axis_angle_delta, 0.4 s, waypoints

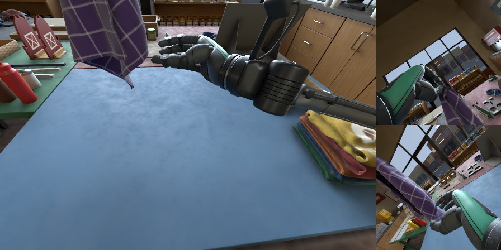R 533 5 255, 21 97 -10, 98 -21 4, 43, tips 15 18 124, 21 76 126, 4 76 125, -13 76 122, -28 78 109. L 600 113 583, 80 -19 -58, -56 12 -82, 0, tips 16 -45 122, 21 -56 125, 4 -55 124, -12 -52 122, -28 -53 109. Base. Head -6 30. Camera 205 -10 378, 70 -9 -71, -10 -99 3

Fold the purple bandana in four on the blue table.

right position: -0.3 0.5 0.2; rotation: -0.51 0.34 -0.79 0.9; gripper: 4.3; thumb: 0.0 0.0 0.0; index: 0.0 0.0 0.0; middle: 0.0 0.0 0.0; ring: 0.0 0.0 0.0; little: 0.0 0.0 0.0
left position: 0.0 0.0 0.0; gripper: 0.1; thumb: 0.1 -1.0 -0.4; index: -0.1 0.8 -0.3; middle: 0.0 0.1 -0.1; ring: 0.0 0.0 0.0; little: 0.0 0.0 0.0
